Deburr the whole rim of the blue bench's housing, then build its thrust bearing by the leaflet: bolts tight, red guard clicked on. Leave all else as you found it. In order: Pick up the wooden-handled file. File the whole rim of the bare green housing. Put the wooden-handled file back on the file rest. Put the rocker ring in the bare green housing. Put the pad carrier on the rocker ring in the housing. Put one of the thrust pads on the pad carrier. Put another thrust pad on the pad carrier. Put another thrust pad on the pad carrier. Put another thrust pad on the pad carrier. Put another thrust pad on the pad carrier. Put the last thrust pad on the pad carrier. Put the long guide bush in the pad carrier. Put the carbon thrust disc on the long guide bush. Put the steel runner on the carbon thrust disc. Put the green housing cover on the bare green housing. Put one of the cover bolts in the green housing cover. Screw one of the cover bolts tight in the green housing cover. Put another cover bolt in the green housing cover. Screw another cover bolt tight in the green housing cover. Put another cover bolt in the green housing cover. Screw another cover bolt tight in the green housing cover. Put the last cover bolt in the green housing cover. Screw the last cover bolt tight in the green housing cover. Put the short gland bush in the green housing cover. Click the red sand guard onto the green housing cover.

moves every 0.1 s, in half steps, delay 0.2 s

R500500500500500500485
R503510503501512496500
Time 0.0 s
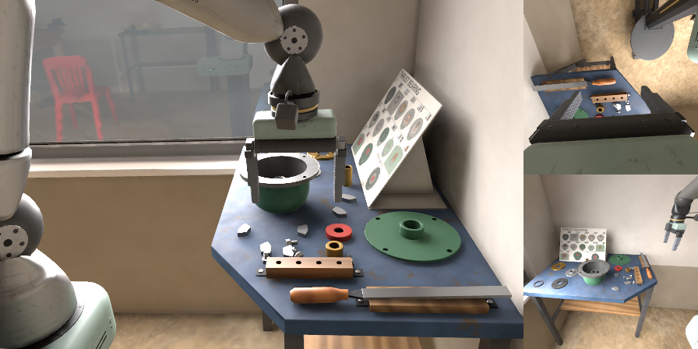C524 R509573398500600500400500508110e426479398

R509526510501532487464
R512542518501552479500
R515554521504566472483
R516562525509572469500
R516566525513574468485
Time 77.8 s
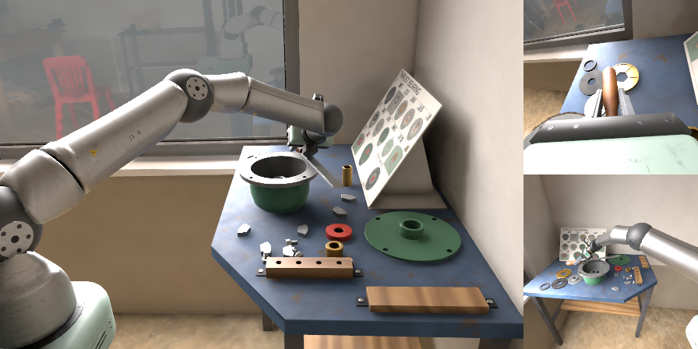C524 R519610550475559576597519517027e462550458

R489510556509500502500
R496508528515502503500
R506506482
R511508436509500502500
R515508406507500503500e491412488
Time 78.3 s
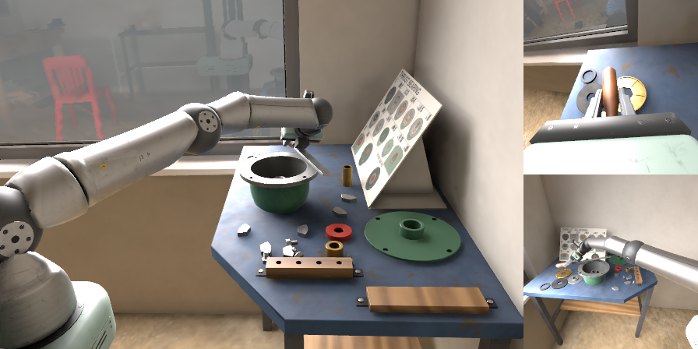C524 R516611562474560576597518519027e464559459

R512510427505500503500e497448488
R504514472
R493518524503500503500
R483518568502500501500
R476516590504498501500
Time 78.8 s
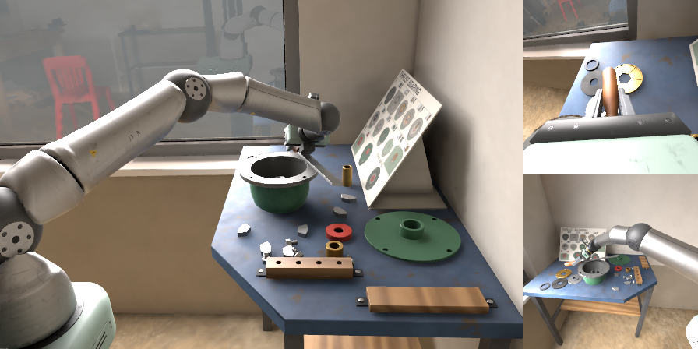C524 R518610549474560576596517520027e462548458

R484512561511500504500
R497510515517502504500
R510506456515500503500
R519508407507498503500
R513508423507496504500
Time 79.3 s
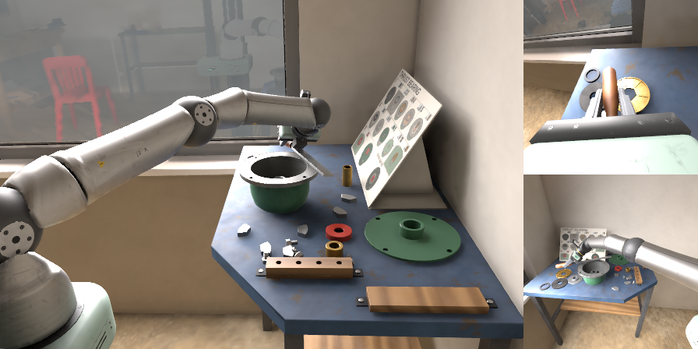C524 R513611561472560575596516523027e462554459

R504514472
R488518528503498503500
R476518563502498501500
R471516585502496501500
R476510572507498503500
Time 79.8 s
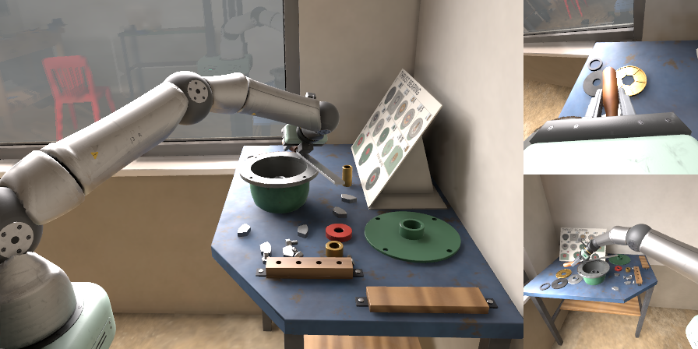C524 R514610553470560574595516526027e462551459

R490506537515500503500
R503506495517502504500
R517508442511500504500e495438497
R524508404507496503500e497424486
R522510421e507448484
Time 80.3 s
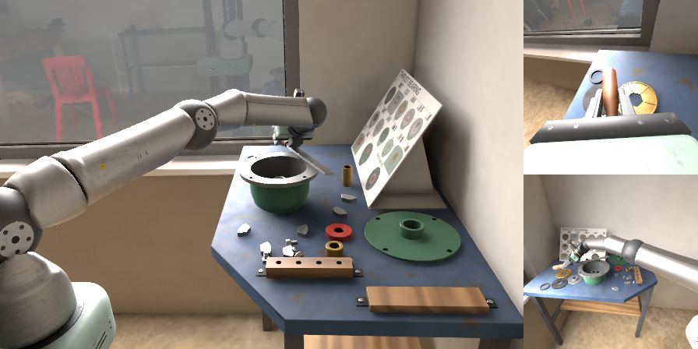C524 R510611562469559574595514529027e461555460

hold
R488518526503500503500
R474516564503498503500
R467514586503498503500
R472512574505498503500
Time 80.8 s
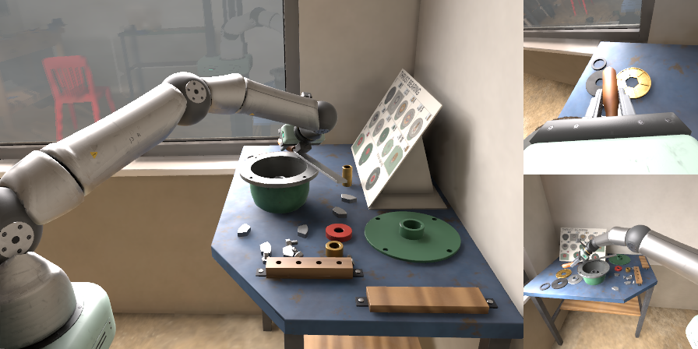C524 R511610554468559574594513531027e461552459

R483508543511500504500
R502506500515502505500
R519506448512500505500
R529508407507500504500
R527510415505500503500e503440485
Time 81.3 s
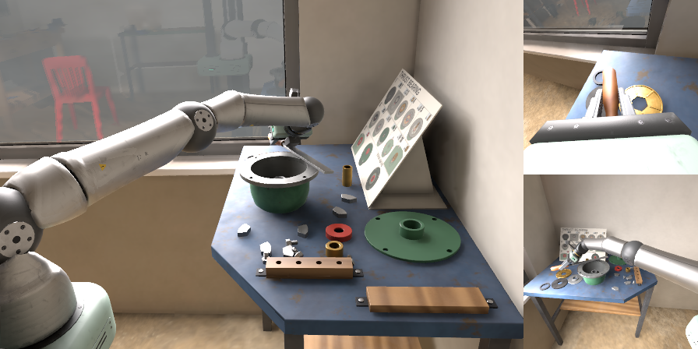C524 R507611564466559573594513533027e461556460

R511514460
R492518518503500503500
R474518562501500504500
R462516591500498502500
R467512580505500503500
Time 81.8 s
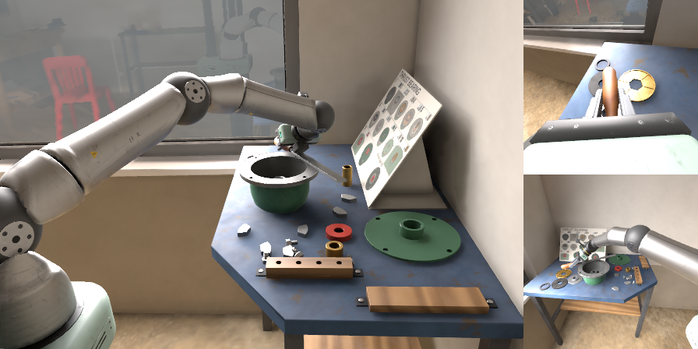C524 R509610554466559573593512534027e460552460

R487508540514502505500
R508506490515502505500
R525508439509502504500
R535508403503502505500e500418482
R529510421e505452485
